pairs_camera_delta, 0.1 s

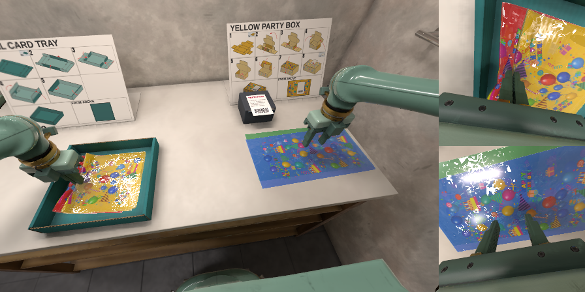R 306 -15 568, 1 61 79, 98 -15 11, 47. L -428 103 531, 0 60 80, 99 -8 7, 2. Base. Head -8 53. Camera 1293, 0 -60 -80

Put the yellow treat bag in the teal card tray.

R: position x=+0 y=+0 z=+0 | L: position x=+0 y=+0 z=+1 rotation rx=+0.0 ry=-0.1 rz=+0.0 grip=+12 | base forward=+0 left=+0 turn_left=+0.0 | head pan=-0.1 tilt=+0.0
